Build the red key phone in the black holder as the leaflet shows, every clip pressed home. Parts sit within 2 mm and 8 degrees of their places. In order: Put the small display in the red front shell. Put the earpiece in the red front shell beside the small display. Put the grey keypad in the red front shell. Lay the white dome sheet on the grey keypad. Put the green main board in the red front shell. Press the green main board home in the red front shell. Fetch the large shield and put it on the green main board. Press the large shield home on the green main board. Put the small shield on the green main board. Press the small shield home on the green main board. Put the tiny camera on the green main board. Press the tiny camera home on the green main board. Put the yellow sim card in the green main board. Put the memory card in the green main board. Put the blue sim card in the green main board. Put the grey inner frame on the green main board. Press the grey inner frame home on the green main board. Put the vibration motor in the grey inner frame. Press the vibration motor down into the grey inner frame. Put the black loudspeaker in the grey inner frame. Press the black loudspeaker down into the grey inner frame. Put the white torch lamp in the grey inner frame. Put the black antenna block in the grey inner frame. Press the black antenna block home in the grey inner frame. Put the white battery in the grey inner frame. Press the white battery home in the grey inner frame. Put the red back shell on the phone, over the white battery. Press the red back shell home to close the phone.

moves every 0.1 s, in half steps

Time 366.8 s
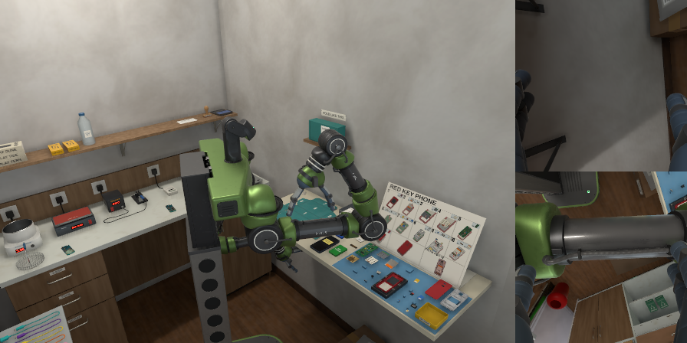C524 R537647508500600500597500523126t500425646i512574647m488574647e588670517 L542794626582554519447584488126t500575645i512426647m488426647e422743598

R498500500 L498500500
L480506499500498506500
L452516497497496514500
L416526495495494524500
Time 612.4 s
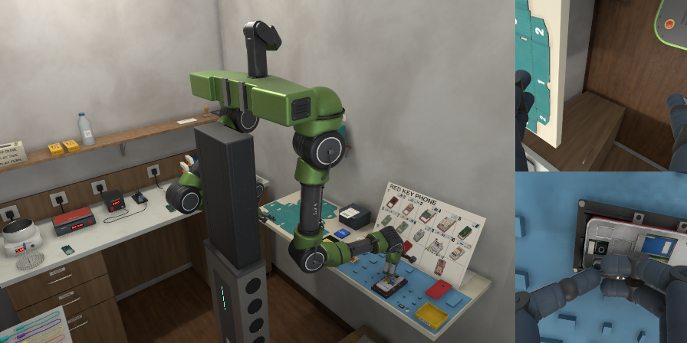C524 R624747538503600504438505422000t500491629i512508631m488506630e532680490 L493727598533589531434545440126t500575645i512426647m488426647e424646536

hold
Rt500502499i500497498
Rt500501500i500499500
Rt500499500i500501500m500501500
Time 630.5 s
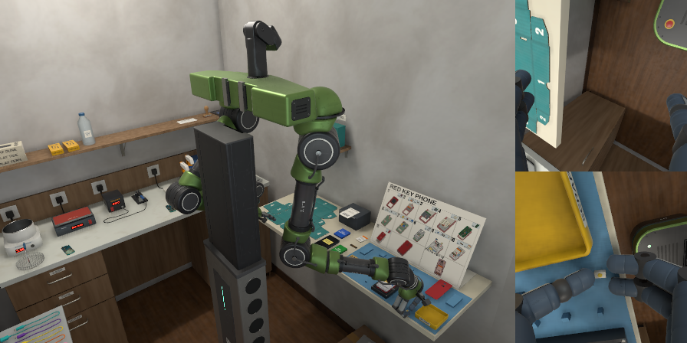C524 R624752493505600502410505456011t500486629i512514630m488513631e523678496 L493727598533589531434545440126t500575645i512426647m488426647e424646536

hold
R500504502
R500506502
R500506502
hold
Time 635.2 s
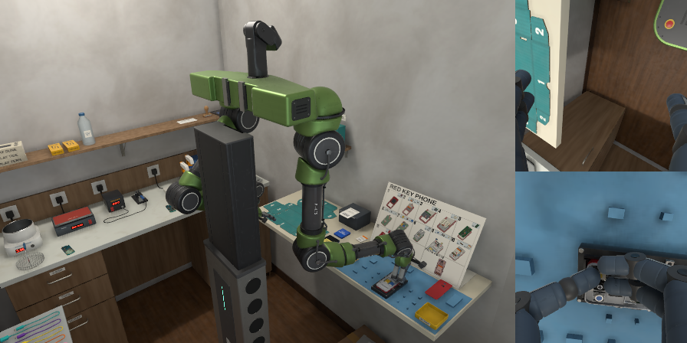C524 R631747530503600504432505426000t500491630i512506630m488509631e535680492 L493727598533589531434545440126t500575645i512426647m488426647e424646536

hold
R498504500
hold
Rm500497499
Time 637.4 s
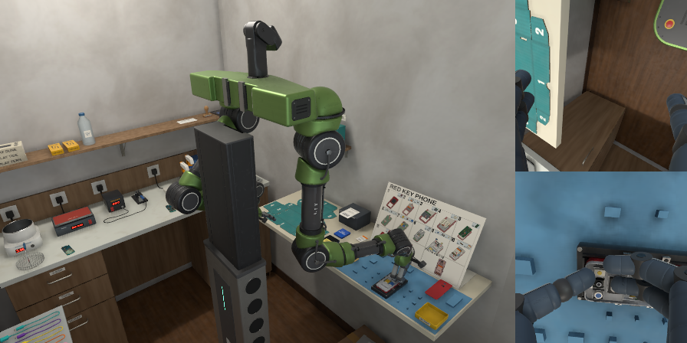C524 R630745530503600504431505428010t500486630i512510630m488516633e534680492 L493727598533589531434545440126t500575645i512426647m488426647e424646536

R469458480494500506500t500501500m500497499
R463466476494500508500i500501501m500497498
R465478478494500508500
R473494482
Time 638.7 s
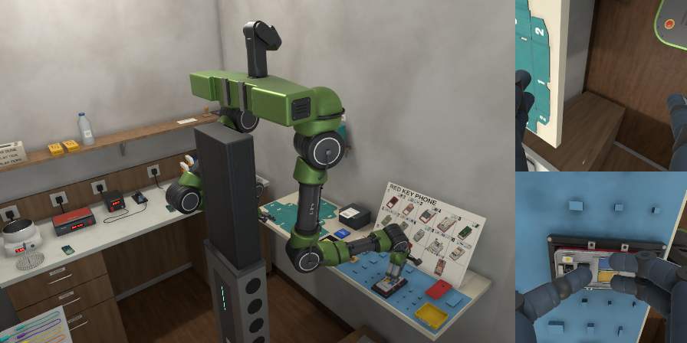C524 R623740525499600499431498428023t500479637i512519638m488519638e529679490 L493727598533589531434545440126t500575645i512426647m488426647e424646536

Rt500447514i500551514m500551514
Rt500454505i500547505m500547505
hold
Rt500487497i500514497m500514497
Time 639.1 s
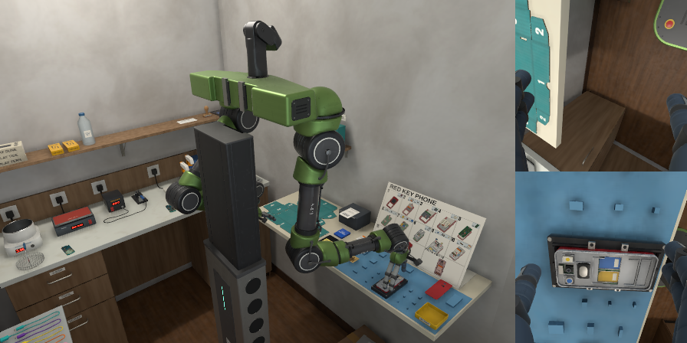C524 R623740525499600499431498428125t500428647i512570648m488571648e529679490 L493727598533589531434545440126t500575645i512426647m488426647e424646536

hold
hold
R486500491498500502500
R475498483496500504500
R465498476494500506500
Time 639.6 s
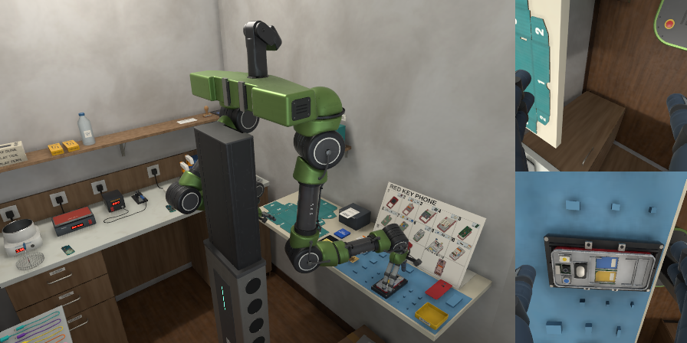C524 R622740524498600498431497428126t500425645i512574646m488574646e528679490 L493727598533589531434545440126t500575645i512426647m488426647e424646536

R463498476494500508500
R467500478494500506500
R475502483494500506500
R485506489
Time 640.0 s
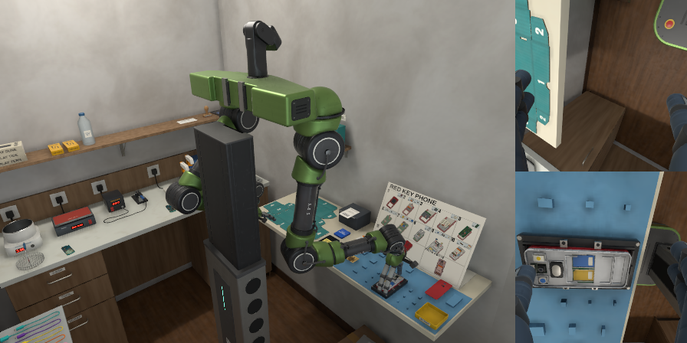C524 R617740521495600495431493428126t500425645i512574646m488574646e524679489 L493727598534589531434545440126t500575645i512426647m488426647e424646536

R492510496
R496512498
R498510500
hold
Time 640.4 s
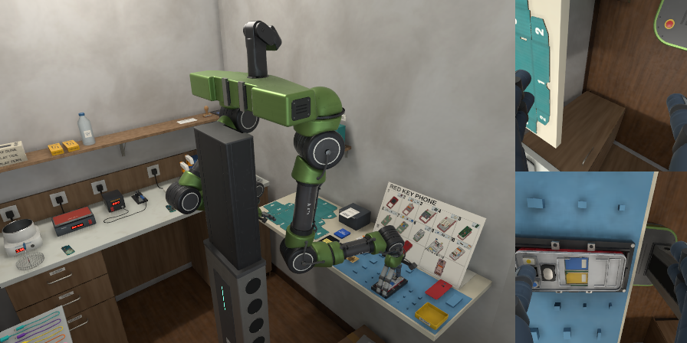C524 R616742520494600494431491428126t500425645i512574646m488574646e524679489 L493727598533589531434545440126t500575645i512426647m488426647e424646536

hold
hold
R500500498
R502500498
R502500496
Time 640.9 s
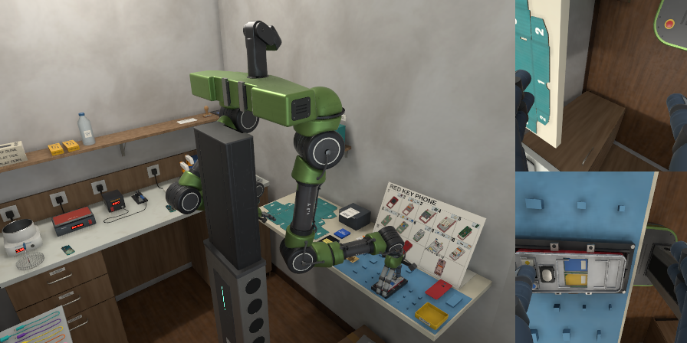C524 R616742520494600494431491428126t500425645i512574646m488574646e524679489 L493727598533589531434545440126t500575645i512426647m488426647e424646536

R504500496
R504500494
R504500494
hold
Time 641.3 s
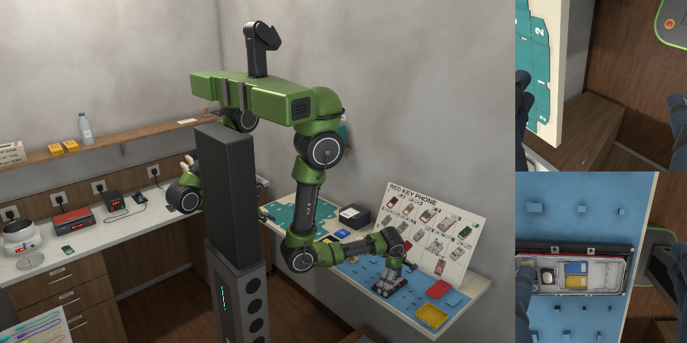C524 R616742519494600494431491428126t500425645i512574646m488574646e524679490 L493727598534589531434545440126t500575645i512426647m488426647e424646536

hold
R500496500
R498492502
R498488502
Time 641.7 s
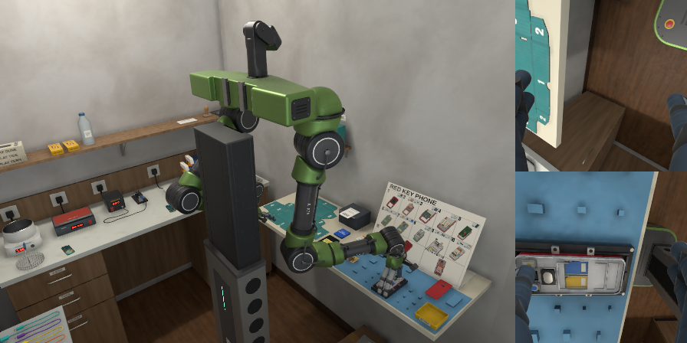C524 R617741519494600494431491428126t500425645i512574646m488574646e524679490 L493727598533589531434545440126t500575645i512426647m488426647e424646536

R498486502
hold
hold
hold
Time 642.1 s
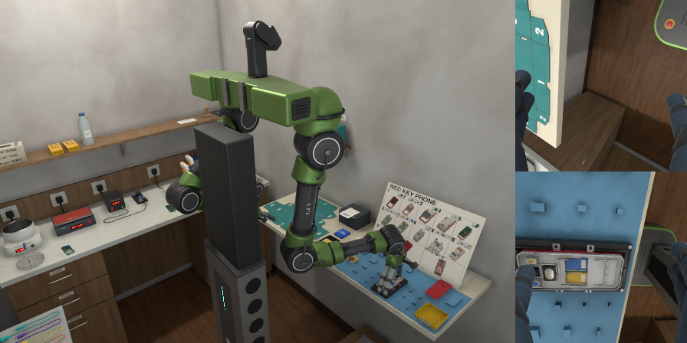C524 R616740519494600494431491428126t500425645i512574646m488574646e524679490 L493727598533589531434545440126t500575645i512426647m488426647e424646536

R500498500
hold
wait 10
R497496516500478500500t500509500i500491500m500491500
R494492530502452498500t500513500i500488500m500488500
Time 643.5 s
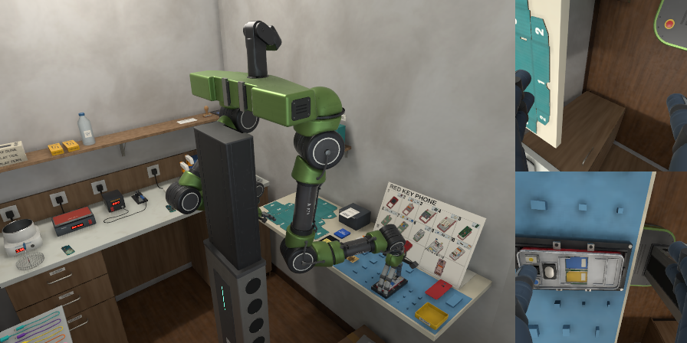C524 R616739520494600493434491425123t500429646i512569647m488569647e524679490 L493727598533589531434545440126t500575645i512426647m488426647e424646536

R491492546502428498500t500512500i500488500m500488500
R489494551502416498500t500511500i500489500m500489500
R489496555502410500500t500512500i500488500m500488500
R489498555504408500500t500512500i500488500m500488500
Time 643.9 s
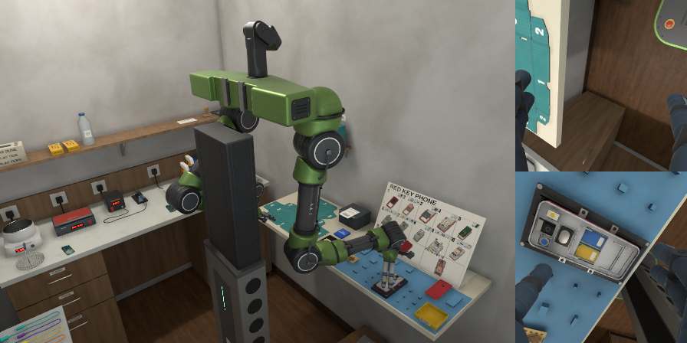C524 R615739527498600492471492405093t500444646i512554647m488554647e528679490 L493727598533589531434545440126t500575645i512426647m488426647e424646536

R489498557504408500500t500511500i500489500m500489500
R489498557504408500500t500511496i500488495m500488495
R487498557504406500500t500511492i500488491m500488491
R489498555504406502500t500513487i500487486m500487486
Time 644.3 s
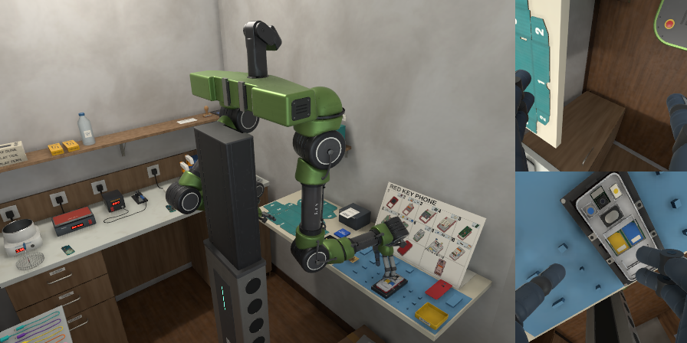C524 R613738535501600493513493401067t500456643i512541643m488541643e534680491 L493727598533589531434545440126t500575645i512426647m488426647e424646536

R489500555504406502500t500513487i500488488m500488488
R489500555504408502500t500512491i500489492m500489492
R489502555502408502500t500499500i500501500m500501500
R487502555502408502500t500502497i500498498m500498498
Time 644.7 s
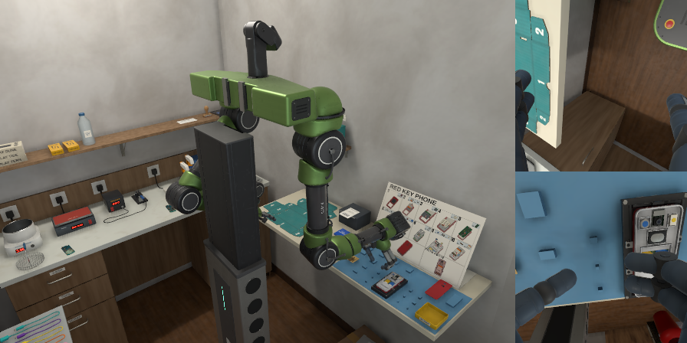C524 R611739544504600496563495423045t500468632i512530632m488530632e542680494 L493727598533589531434545440126t500575645i512426647m488426647e424646536

R487502557502408500500t500504499i500497499m500497499
R487502557504410494500t500503497i500498498m500498498
R485502559509412484500t500504500i500497500m500496500
R485502559513414477500t500502499i500498500m500498500
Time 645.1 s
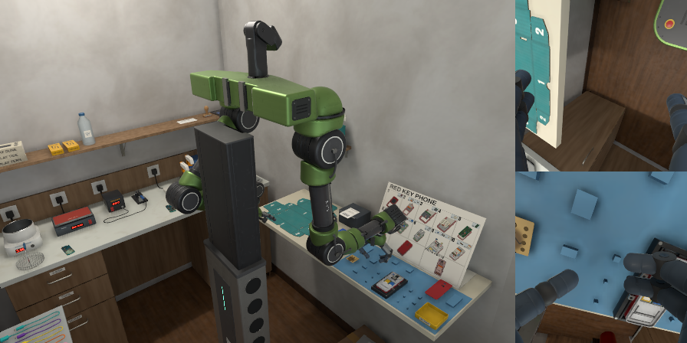C524 R610739552507600500589493455039t500471629i512527631m488527631e548680499 L493727598533589531434545440126t500575645i512426647m488426647e424646536

R483502559514414471500t500502500
R483502557512414469500t500502499i500498499m500498499
R485504555510414469500t500501500i500499500m500499500
R487504551506412470500
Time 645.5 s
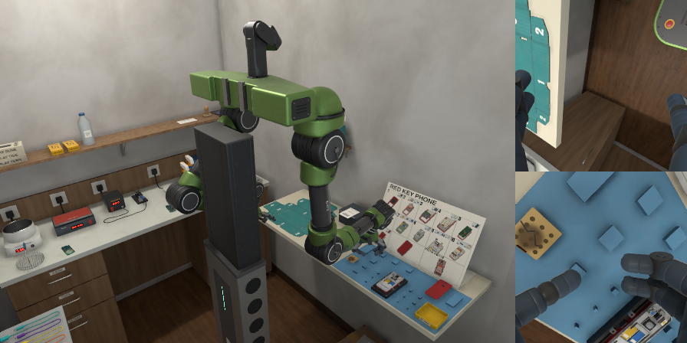C524 R607740562521597514598478503034t500474629i512525630m488525630e547680499 L493727598533589531434545440126t500575645i512426647m488426647e424646536

R487504551502412472500
R489504549498410474500
R489506547495410476500
R489506545493410478500
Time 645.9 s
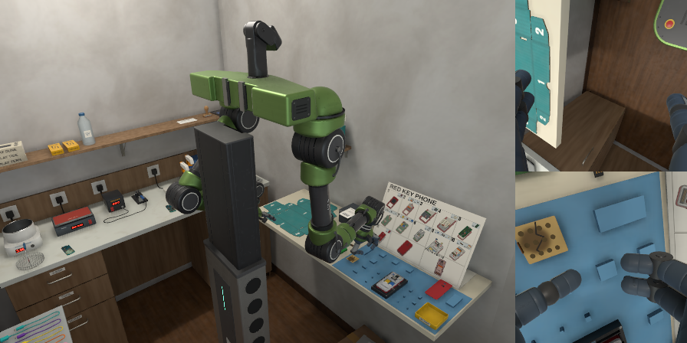C524 R606741570525594525582466546034t500474629i512525631m488525631e547679501 L493727598533589531434545440126t500575645i512426647m488426647e424646536

R489504545489410479500
R489504545485410483500
R489504545481410485500
R491506546479412489500
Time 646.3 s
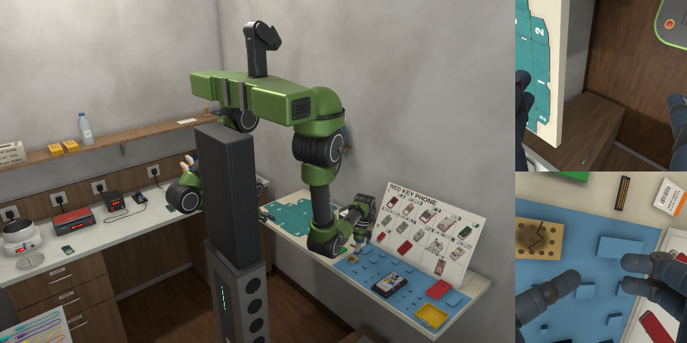C524 R604741577521593529548464580034t500474629i512525631m488525631e549679505 L493727598533589531434545440126t500575645i512426647m488426647e424646536

R491506548475412491500
R491506550472412494500
R491506552466414498500
R491508554462418504500
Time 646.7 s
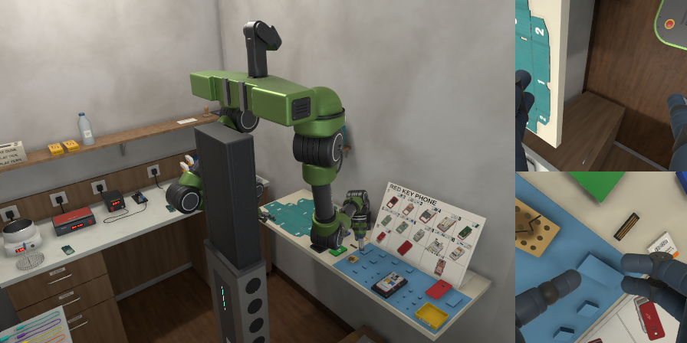C524 R603743584512597522506477597034t500474629i512525631m488525631e553677514 L493727598533589531434545440126t500575645i512426647m488426647e424646536

R491510556453422509500
R491512558451426513500
R489514557457426510500
R489518551472428504500
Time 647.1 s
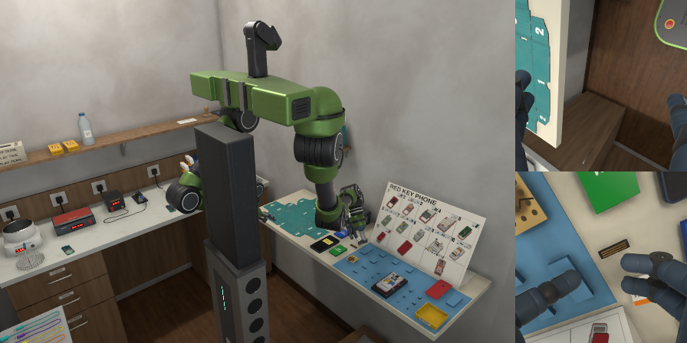C524 R601745593502600501468499595034t500474629i512525631m488525631e558670531 L493727598533589531434545440126t500575645i512426647m488426647e424646536

R490520539484440501500
R493520526494456500500
R495514512498474500500
hold
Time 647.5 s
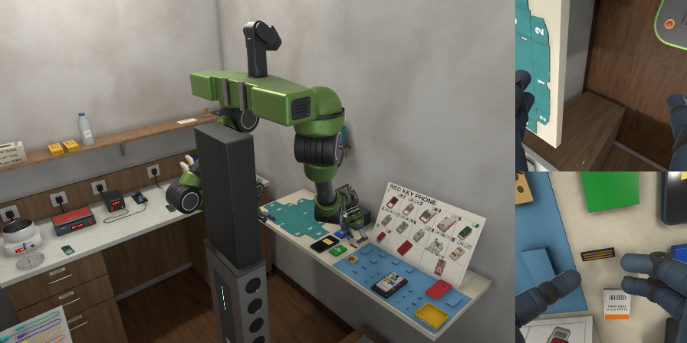C524 R600748597502600497446504584034t500474629i512525631m488525631e558667537 L493727598533589530434545440126t500575645i512426647m488426647e424646536

hold
hold
hold
R500510498500502500500
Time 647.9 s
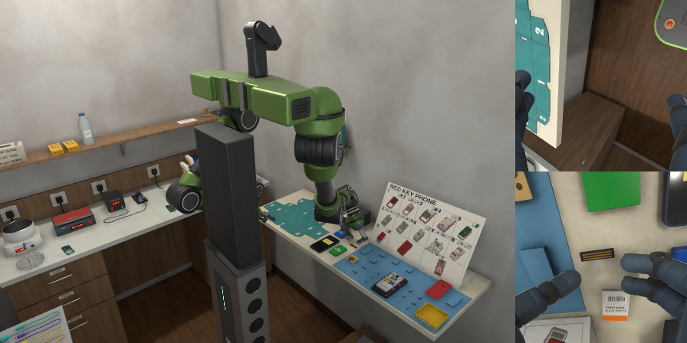C524 R600748597502600497445503584034t500474629i512525631m488525631e558667537 L493727598533589530434545440126t500575645i512426647m488426647e424646536

R502520496
R502524494
R500522496
R500516496
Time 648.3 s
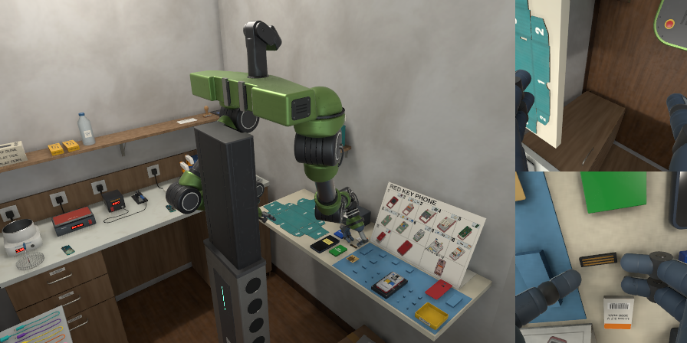C524 R601752597502600497446504584034t500474629i512525631m488525631e559667538 L493727598533589530434545440126t500575645i512426647m488426647e424646536

R500512498
hold
hold
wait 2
R498502498
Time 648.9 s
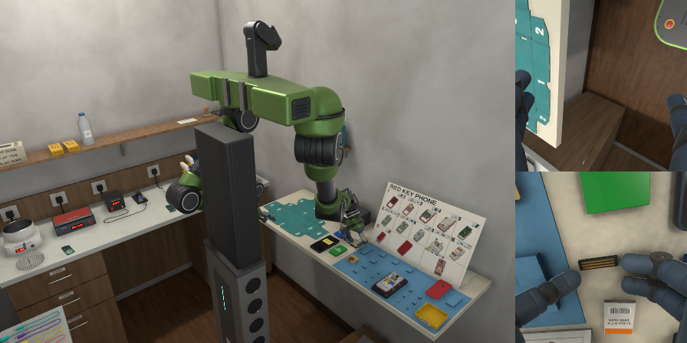C524 R601753597502600497446504584034t500474629i512525631m488525631e559666539 L493727598533589530434545440126t500575645i512426647m488426647e424646536

R498504498
hold
R498502498
hold
Rt500504500i500496500m500496500
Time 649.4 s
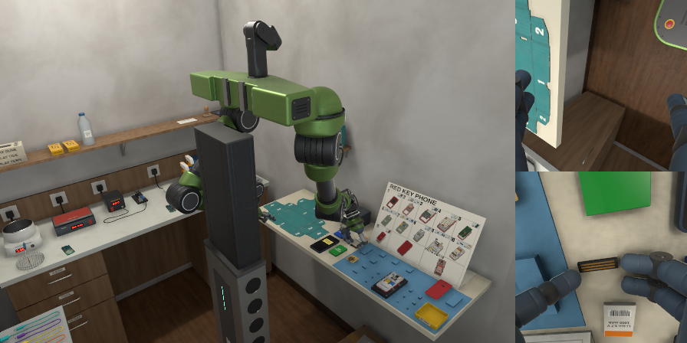C524 R600754597502600497446504584034t500474629i512525631m488525631e559666539 L493727598533589530434545440126t500575645i512426647m488426647e424646536

Rt500505500i500495500m500495500
Ri500495500m500495500
Rt500505500i500495500m500495500
Rt500505500i500495500m500495500
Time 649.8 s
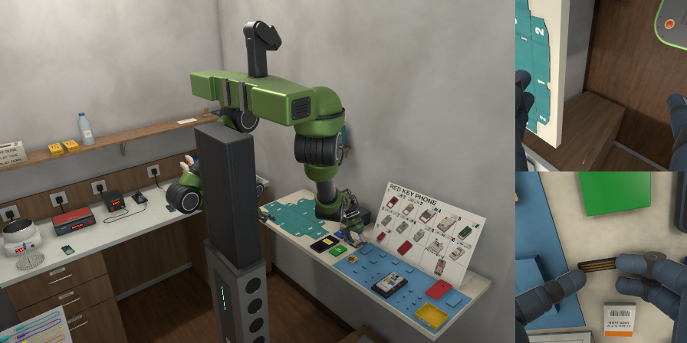C524 R600754597502600497446504584024t500479630i512521631m488519631e559666539 L493727598533589530434545440126t500575645i512426647m488426647e424646536

R500500498502502500500t500499500i500499500m500495500
Rt500499500i500500499m500495500
Rm500495500
Rm500495500
